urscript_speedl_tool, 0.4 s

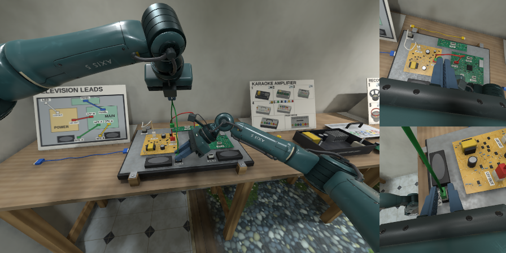R -43 337 361, -78 62 -10, -13 0 99, 21. L -58 123 404, -8 70 71, 99 0 11, 2. Base. Camera 412, 0 51 86, 100 0 0

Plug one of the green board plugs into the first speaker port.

speedl(in_tool([-0.004, -0.001, -0.027, 0.00, 0.00, 0.00]), a=5) # right
rq_move(207) # right
speedl(in_tool([0.000, 0.000, 0.000, 0.00, 0.00, 0.00]), a=5) # left
rq_move(254) # left
set_base([0.000, 0.000, 0.000])
